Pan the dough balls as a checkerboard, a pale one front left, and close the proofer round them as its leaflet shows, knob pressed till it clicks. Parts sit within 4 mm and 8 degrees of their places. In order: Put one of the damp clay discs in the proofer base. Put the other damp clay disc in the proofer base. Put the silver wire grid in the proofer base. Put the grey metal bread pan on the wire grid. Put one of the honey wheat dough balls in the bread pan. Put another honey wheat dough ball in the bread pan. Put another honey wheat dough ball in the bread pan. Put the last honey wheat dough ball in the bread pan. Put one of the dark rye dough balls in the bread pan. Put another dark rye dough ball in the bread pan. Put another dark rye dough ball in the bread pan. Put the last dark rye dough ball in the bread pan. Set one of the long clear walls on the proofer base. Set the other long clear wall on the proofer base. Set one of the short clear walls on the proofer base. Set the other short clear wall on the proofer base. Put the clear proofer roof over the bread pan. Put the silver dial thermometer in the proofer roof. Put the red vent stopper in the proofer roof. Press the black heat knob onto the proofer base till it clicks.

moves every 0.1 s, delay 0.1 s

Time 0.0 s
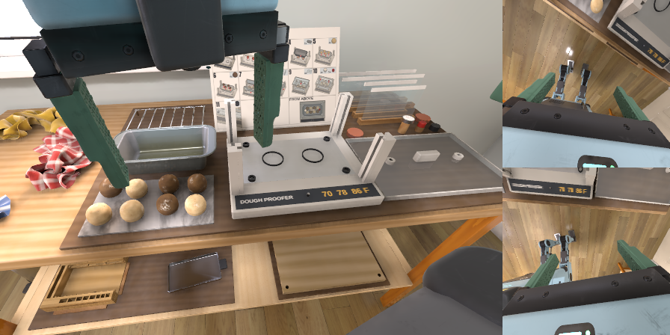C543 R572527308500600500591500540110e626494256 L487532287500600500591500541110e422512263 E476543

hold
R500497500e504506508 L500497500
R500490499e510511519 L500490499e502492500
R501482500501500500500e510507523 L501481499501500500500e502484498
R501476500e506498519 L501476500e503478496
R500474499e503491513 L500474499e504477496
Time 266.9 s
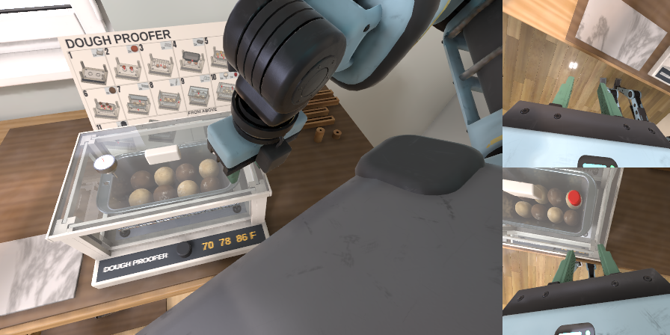C553 R496576306486597520582500557042e568521338 L367577238496600508590500543045e374538158 E464552

R530498542498496497500
R531499542497496497500
R531499542497495497500
R531499542498495497500
R530498542498496498500
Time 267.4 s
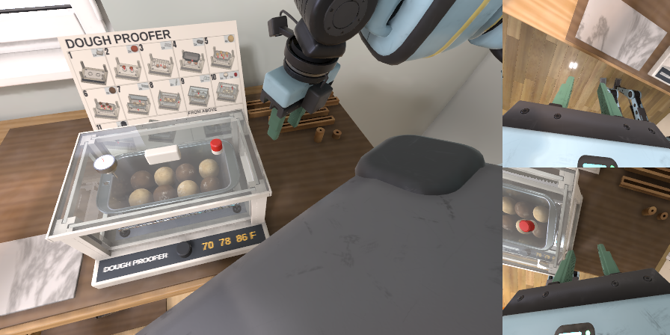C553 R515575332490599512576500565042e595530331 L367577238496600508590500543045e374538158 E464552

R531498542498496498500
R530499540498496497500
R527500537498496497500e510503492
R522502531498497498500e506500495 Le500503501
R514507520499498498500
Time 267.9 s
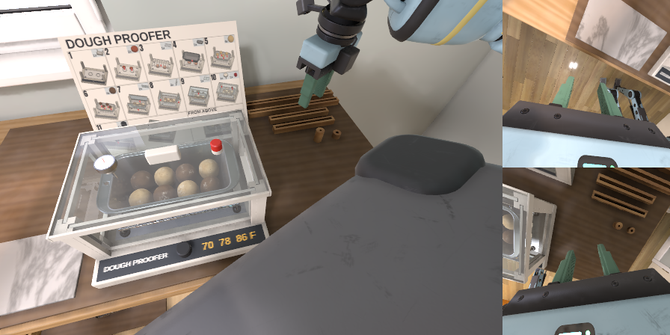C553 R531575353493600506571501570042e606535324 L367577239496600508590500543045e374538158 E464552

R507508510
R503504504
hold
hold
hold
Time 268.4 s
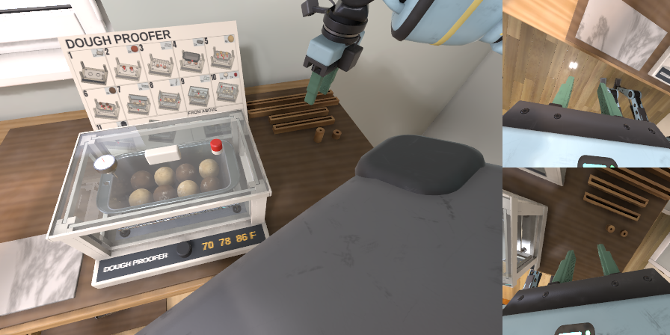C553 R534578357494600505570500571042e607536324 L367577238496600508590500543045e374539159 E464552

hold
hold
hold
hold
hold
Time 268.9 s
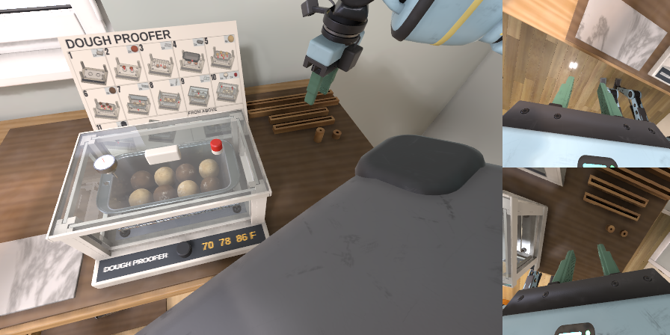C553 R534578357494600506570500571042e607536324 L367577239496600508590500543045e374539159 E464552

done
